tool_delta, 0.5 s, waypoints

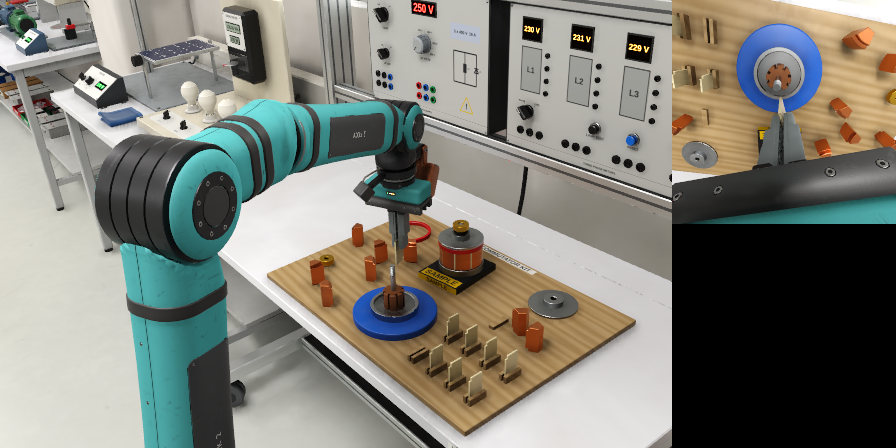R 61 640 1110, 0 100 0, -84 0 54, 2. Camera 796, -4 47 88, 100 9 0

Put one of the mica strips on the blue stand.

R500500534500500500498
